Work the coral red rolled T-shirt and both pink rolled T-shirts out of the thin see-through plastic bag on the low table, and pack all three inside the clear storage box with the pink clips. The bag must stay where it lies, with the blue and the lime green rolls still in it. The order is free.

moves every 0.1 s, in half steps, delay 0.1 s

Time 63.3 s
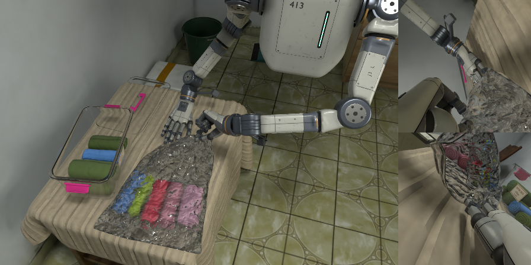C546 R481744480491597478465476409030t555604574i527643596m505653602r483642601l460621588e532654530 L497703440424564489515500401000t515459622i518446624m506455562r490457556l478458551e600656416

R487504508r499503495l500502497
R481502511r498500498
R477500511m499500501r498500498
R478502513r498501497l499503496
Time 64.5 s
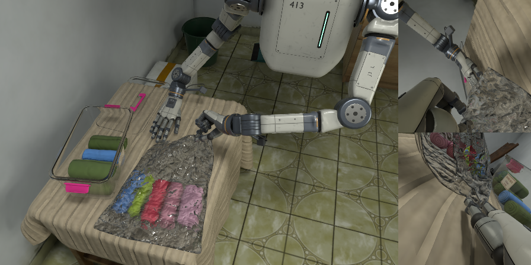C546 R469745486491597478465476409030t555604574i527643596m504654601r482646596l460620589e523655528 L497703440424564489515500401000t515459622i518446624m506455562r490457556l478458551e600656416

R494500503
hold
hold
hold
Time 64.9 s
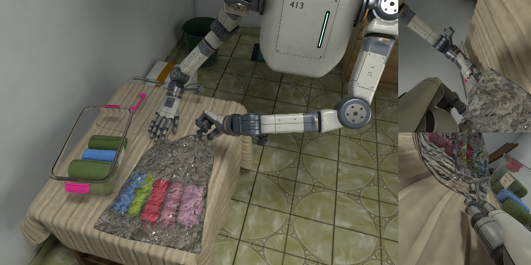C546 R468745487491597478465476409030t555604574i527643596m505654602r483645598l460620588e521655528 L497703440424564489515500401000t515459622i518446624m506455562r490457556l478458551e600656416

hold
R501496504498500500500
R503490508
R508480513494498501500m499498502
R510472517490496501500m500501500
R517472522486492504500m501501499
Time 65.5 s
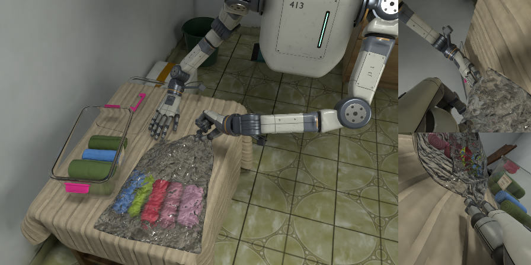C546 R469743488491597476466474410029t555604574i527643596m503652603r483645598l460620588e523654529 L497703440424564489515500401000t515459622i518446624m506455562r490457556l478458551e600656416

R525478523485488506500m501501499
R536488523481484507500
R539494521479482507500m500499500
R539498519479482509500
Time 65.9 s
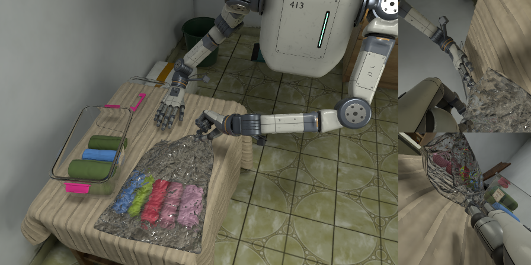C546 R474738493490593464475462411029t555604574i527643596m504651605r483645598l460621588e525653530 L497703440424564489515500401000t515459622i518446624m506455562r490457556l478458551e600656416

R537498517481482509500m500499500l500502497
R528498514485486506500m500505494
R519498509490490503500
hold
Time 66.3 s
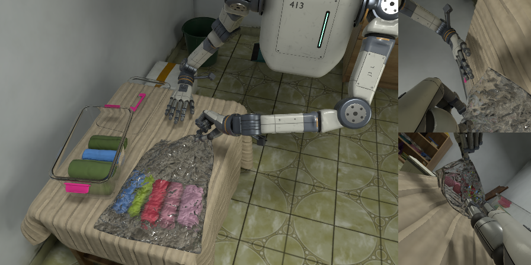C546 R482737496489586450488449415027t555604574i527643596m504647609r483645598l461621588e522656527 L497703440424564489515500401000t515459622i518446624m506455562r490457556l478458551e600656416

hold
hold
R503500492506502497500
R503498481509506495500 L498500502
